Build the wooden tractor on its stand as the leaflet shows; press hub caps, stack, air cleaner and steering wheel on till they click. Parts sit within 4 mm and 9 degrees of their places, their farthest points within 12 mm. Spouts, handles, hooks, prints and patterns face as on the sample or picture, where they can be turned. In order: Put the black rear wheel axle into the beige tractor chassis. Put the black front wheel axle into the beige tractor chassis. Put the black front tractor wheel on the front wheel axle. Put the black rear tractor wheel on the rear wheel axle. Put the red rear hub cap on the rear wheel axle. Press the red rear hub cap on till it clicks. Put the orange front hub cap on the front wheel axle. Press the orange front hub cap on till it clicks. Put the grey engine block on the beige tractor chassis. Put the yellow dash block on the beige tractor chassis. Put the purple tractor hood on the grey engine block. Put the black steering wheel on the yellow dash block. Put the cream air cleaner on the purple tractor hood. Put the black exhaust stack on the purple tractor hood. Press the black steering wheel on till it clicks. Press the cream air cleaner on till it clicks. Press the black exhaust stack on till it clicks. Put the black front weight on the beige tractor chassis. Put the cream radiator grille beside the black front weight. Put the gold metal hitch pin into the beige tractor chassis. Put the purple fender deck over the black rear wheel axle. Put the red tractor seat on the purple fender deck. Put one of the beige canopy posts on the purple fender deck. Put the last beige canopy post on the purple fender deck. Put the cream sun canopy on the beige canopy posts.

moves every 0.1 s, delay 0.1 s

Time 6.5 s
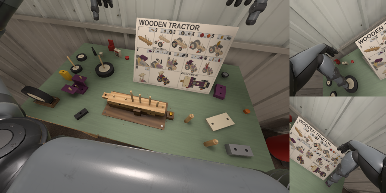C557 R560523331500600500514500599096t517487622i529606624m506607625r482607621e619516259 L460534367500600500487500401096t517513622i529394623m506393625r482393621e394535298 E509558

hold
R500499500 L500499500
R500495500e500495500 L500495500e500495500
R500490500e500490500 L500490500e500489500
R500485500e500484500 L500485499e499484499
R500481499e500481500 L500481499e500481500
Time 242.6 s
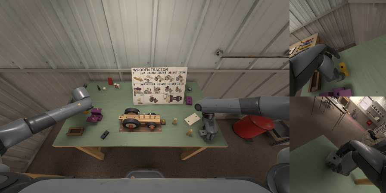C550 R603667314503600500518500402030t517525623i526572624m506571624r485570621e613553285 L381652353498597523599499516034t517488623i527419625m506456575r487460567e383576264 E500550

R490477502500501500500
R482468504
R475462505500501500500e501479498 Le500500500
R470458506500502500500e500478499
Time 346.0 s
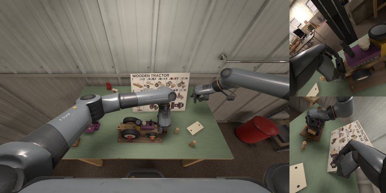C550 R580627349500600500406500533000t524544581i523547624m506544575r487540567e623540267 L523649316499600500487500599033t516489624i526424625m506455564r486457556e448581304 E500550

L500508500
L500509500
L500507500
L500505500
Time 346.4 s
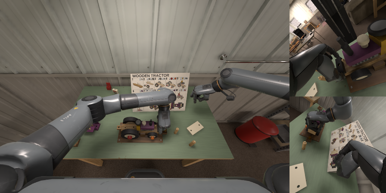C550 R580627349500600500406500533000t524544581i523547624m506544575r487540567e623540267 L523652316499600500487500599033t516489623i526424625m506455564r486457556e449582304 E500550

L500504500
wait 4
Lt502490499i499510498
L500501500t499500500i500501500
Lt500501500i500499500
Lt500501500i500499500
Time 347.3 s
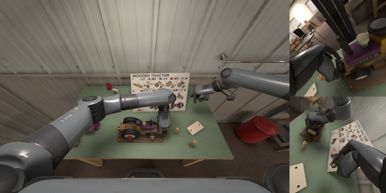C550 R580627349500600500406500533000t524544581i523547624m506544575r487540567e623540267 L523652316499600500487500599036t516491623i526422625m506455564r486457556e449582303 E500550

Lt500501500i500498500
Lt500502500i500498500
Lt501505500i501492500m500501504r500501504
L500499499t501503500i501494500m500500506r500501505
L500495499t501500500m500500506r500501505
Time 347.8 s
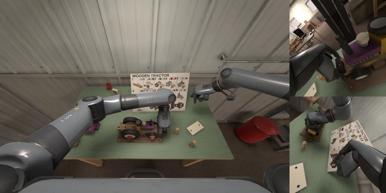C550 R580627349500600500406500533000t524544581i523547624m506544575r487540567e623540267 L523652316499600500487500599040t516493623i527418625m506455565r487458557e449582303 E500550

L499490500m500500506r500501505
L499484502500498500500m500501505r500501505
L499480502500495500500t500499500i500501500m500501504r500501504
L497481505499490500500m500500502
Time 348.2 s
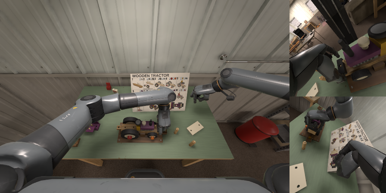C550 R580627349500600500406500533000t524544581i523547624m506544575r487540567e623540267 L523647316499600500485500599042t517494623i527414625m506456574r487460565e446580304 E500550

L495485508498485501500
L494489509497483501500
L494490509497482501500
L494490509497481501500
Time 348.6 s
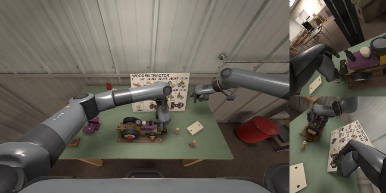C550 R580627349500600500406500533000t524544581i523547624m506544575r487540567e623540267 L521642319498600498467502594041t517493623i527415625m506456575r487460566e441580304 E500550

L494489509497481501500e483496500
L494489509497482501500
L494489510498482501500
L494490510497481500500
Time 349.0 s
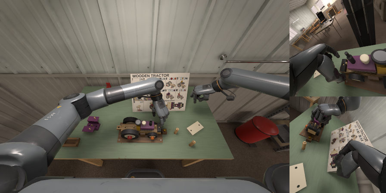C550 R580627349500600500406500533000t524544581i523547624m506544575r487540567e623540267 L518637323498600492439505579041t517493623i527415625m506456575r487460566e432579304 E500550

L494490509497481500500
L494490509497482500500
L494489509497482500500
L494489509497482499500
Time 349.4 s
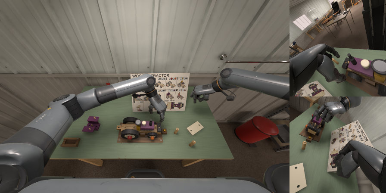C550 R580627349500600500406500533000t524544581i523547624m506544575r487540567e623540267 L516633327500599488422507562041t517493623i527415625m506456575r487460566e426579302 E500550

L493490509498482499500
L493490510498481499500
L493490509497481499500e481496494
L494489509497482499500
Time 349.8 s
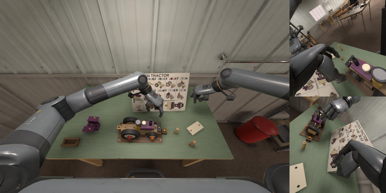C550 R580627349500600500406500533000t524544581i523547624m506544575r487540567e623540267 L514628331505599485408510538041t517493623i527415625m506456575r487460566e418579299 E500550

L494489509498482499500
L493490509498482499500
L491492510498482499500
L488493512498481499500
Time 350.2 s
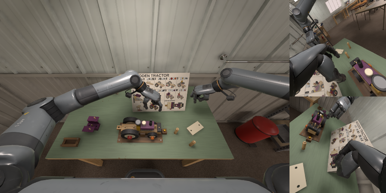C550 R580627349500600500406500533000t524544581i523547624m506544575r487540567e623540267 L511624334510598484401512511041t517493623i527415625m506456575r487460566e411577296 E500550

L486494513498481499500
L484495514498482499500
L483497515497482500500
L481498516497482500500
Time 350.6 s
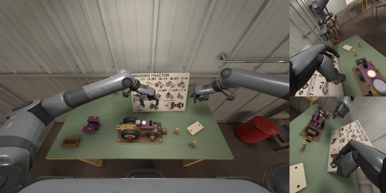C550 R580627349500600500406500533000t524544581i523547624m506544575r487540567e623540267 L505621341517597485403513480041t517493623i527415625m506456575r487460566e402576290 E500550

L480498517497482500500
L479499517497481500500
L481499516498483500500
L488500509499489500500
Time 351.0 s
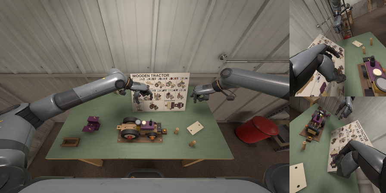C550 R580627349500600500406500533000t524544581i523547624m506544575r487540567e623540267 L496620348521597485412512453041t517493623i527415625m506456575r487460566e396574286 E500550

L496500503
hold
hold
L491500507499493500500e496495498
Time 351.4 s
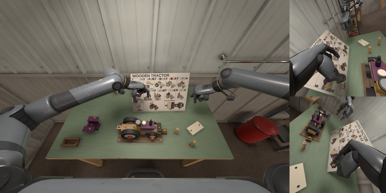C550 R580627349500600500406500533000t524544581i523547624m506544575r487540567e623540267 L494620350522597486416512448041t517493623i527415625m506456575r487460566e396574285 E500550

L482499514497485500500
L478498517497481500500
L479499517498481499500
L479499517498482499500
